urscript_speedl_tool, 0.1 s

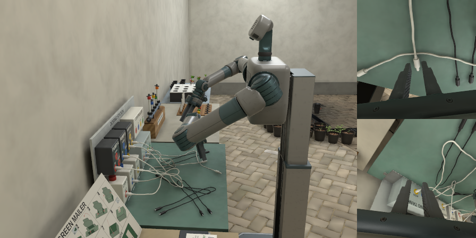R 11 693 2082, -50 82 -28, 49 0 -87, 25. L 121 849 1845, 22 97 10, -42 0 91, 25. Base. Camera 887, -1 31 95, 100 3 0

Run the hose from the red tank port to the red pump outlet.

speedl(in_tool([0.000, 0.000, 0.000, 0.00, 0.00, 0.00]), a=5) # right
rq_move(204) # right
speedl(in_tool([0.010, 0.005, 0.040, 0.00, 0.00, 0.00]), a=5) # left
rq_move(204) # left
set_base([0.000, 0.000, 0.00])
